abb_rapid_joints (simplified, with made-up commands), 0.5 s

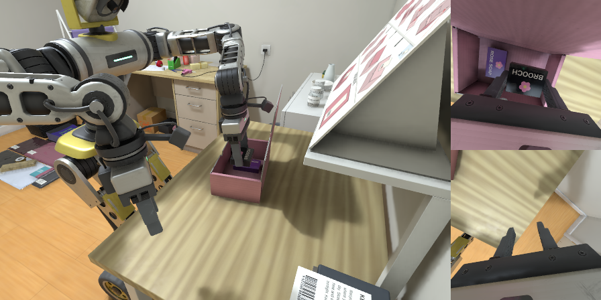R joints 122 69 -124 110 93 -76 -7, 436 -340 162, 18 0 -98, 70 -71 12, 45. L joints 97 8 -105 82 88 -76 82, 486 -14 106, 17 2 -98, 12 -99 0, 69. Torso joints 347. Base. Camera 666 -561 473, -33 79 -52, 92 38 -1
T_ROB_R: MoveAbsJ [122.3,69.5,-123.6,109.8,93.0,-75.5,-7.4], v10, fine, tool0;
T_ROB_R: g_MoveTo 45.3;
T_ROB_L: MoveAbsJ [96.6,7.9,-104.5,81.9,88.5,-76.0,81.6], v10, fine, tool0;
T_ROB_L: g_MoveTo 68.6;
Set_torso [347.5];
Set_base [0.0,0.0,0.0];

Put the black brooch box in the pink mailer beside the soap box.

T_ROB_R: MoveAbsJ [122.2,69.5,-123.6,109.8,92.9,-75.4,-7.3], v10, fine, tool0;
T_ROB_L: MoveAbsJ [93.7,7.2,-107.7,81.1,86.2,-72.1,82.3], v60, fine, tool0;
T_ROB_L: g_MoveTo 66.4;
Set_torso [348.4];
